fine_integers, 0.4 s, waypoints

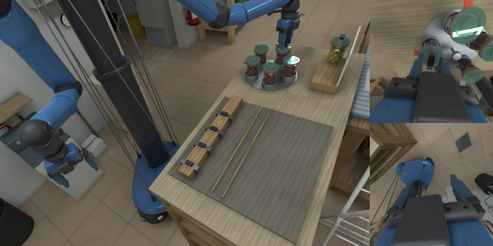R 315 -288 135, 0 0 -100, 0 -100 0, 94. L 231 748 136, -1 0 -100, 12 -99 0, 40. Base. Camera 871 -74 719, -65 23 -73, 51 84 -19
31491,-28774,13477,-31413,11,-28,9400,23106,74767,13565,-31329,-1808,81,3971,0,0,0

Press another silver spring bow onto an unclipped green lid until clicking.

31493,-28765,13477,-31414,12,-29,9400,23275,74285,14691,-31333,-1808,82,3971,-7,20,3
